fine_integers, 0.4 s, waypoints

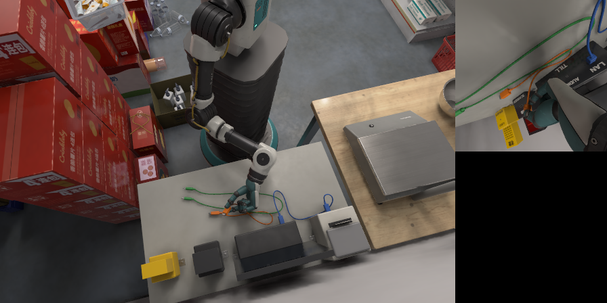R 315 -540 927, -40 -91 -13, 70 -21 -68, 0, tips 15 35 124, 17 56 126, 6 45 63, -10 42 56, -22 42 51. Base. Camera 412 -649 1844, -23 29 -93, 82 58 -3
31476,-53954,92734,12571,17880,-18757,16,1516,3536,12376,1705,5593,12591,644,4512,6291,-987,4242,5581,-2216,4203,5071,0,0,0

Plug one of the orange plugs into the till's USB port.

31815,-52762,93062,8486,19511,-19848,0,1890,5822,11422,2026,3152,11457,641,4513,6281,-1000,4236,5549,-2170,4167,5045,6,-7,-4
